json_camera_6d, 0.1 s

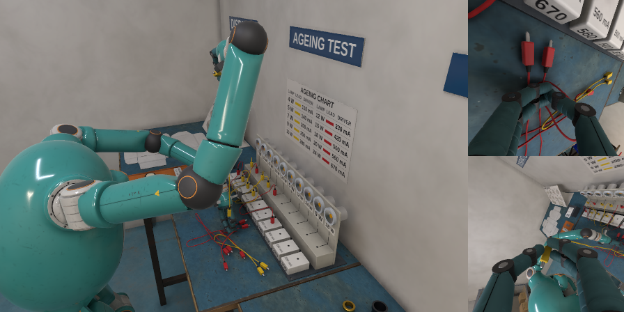R -33 -221 845, -26 0 97, 56 81 15, 5, tips 0 -11 146, 12 9 146, -12 13 147. L -8 281 1243, 28 96 -1, 39 -13 -91, 0, tips 0 5 145, 12 0 145, -12 0 145. Base. Camera 824, -3 -89 -45
{"right": {"position": [-0.033, -0.221, 0.845], "rotation": [0.784, -0.586, 0.207, 0.565, 0.811, 0.155], "gripper": 0.005, "thumb": [0.000, -0.011, 0.146], "index": [0.012, 0.009, 0.146], "middle": [-0.012, 0.013, 0.147]}, "left": {"position": [-0.008, 0.281, 1.243], "rotation": [0.879, -0.246, 0.409, 0.389, -0.126, -0.912], "gripper": 0.000, "thumb": [0.000, 0.005, 0.145], "index": [0.012, 0.000, 0.145], "middle": [-0.012, 0.000, 0.145]}, "base": [0.000, 0.000, 0.000]}

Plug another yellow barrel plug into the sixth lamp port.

{"right": {"position": [-0.032, -0.221, 0.845], "rotation": [0.784, -0.585, 0.208, 0.564, 0.811, 0.155], "gripper": 0.002, "thumb": [0.000, -0.009, 0.145], "index": [0.012, 0.009, 0.146], "middle": [-0.012, 0.010, 0.147]}, "left": {"position": [-0.008, 0.285, 1.244], "rotation": [0.879, -0.244, 0.409, 0.390, -0.125, -0.912], "gripper": 0.000, "thumb": [0.000, -0.005, 0.140], "index": [0.012, 0.006, 0.142], "middle": [-0.012, 0.006, 0.142]}, "base": [0.000, 0.000, 0.000]}
